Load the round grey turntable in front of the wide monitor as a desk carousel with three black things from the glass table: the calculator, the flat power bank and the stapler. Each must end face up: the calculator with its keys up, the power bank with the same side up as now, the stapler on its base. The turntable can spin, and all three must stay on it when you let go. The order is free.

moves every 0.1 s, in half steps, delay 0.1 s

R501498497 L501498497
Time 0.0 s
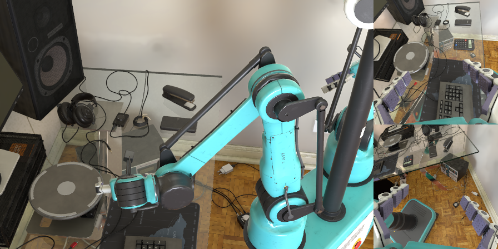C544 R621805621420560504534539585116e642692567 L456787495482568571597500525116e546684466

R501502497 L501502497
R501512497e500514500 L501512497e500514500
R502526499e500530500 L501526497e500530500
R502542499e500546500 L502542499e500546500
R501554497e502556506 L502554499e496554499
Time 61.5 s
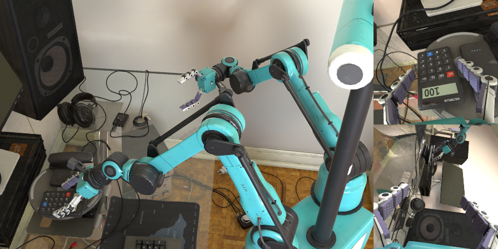C544 R493826632425501434495400504116e583767602 L402832517427568505507500600100e523727484

L532416489500500500513
L554414484
L567416480500500500503
L573424478
L566432478
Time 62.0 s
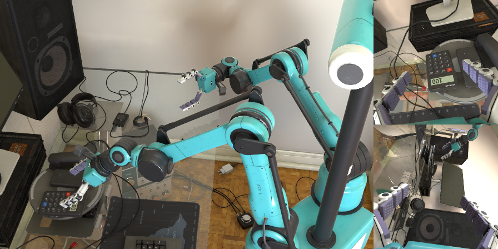C544 R493826632425501434495400504116e583767602 L413815514427568505507500600115e542719477

L551450483
L534468489
L517484494
hold
hold
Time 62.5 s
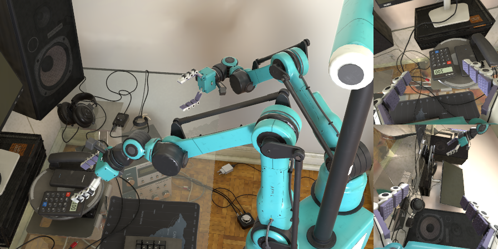C544 R493826632425501434495400504116e583767602 L420808512427568505507500600115e552718473

L501496497
hold
hold
hold
hold
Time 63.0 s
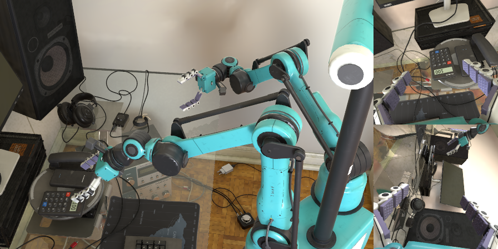C544 R493826632425501434495400504116e583767602 L420808512427568505507500600115e552718473

hold
hold
hold
hold
hold
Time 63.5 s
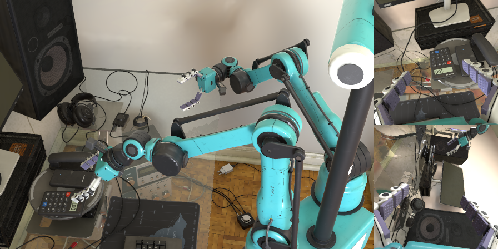C544 R493826632425501434495400504116e583767602 L420808512427568505507500600115e552718473

hold
hold
hold
hold
hold
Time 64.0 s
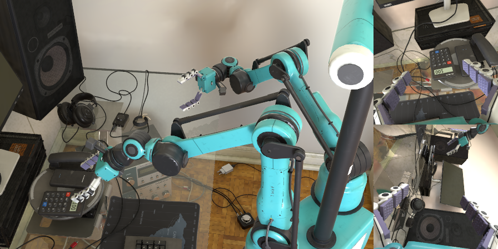C544 R493826632425501434495400504116e583767602 L420808512427568505507500600115e552718473

hold
hold
hold
hold
hold
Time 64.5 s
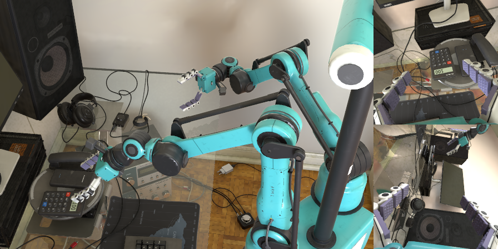C544 R493826632425501434495400504116e583767602 L420808512427568505507500600115e552718473

done
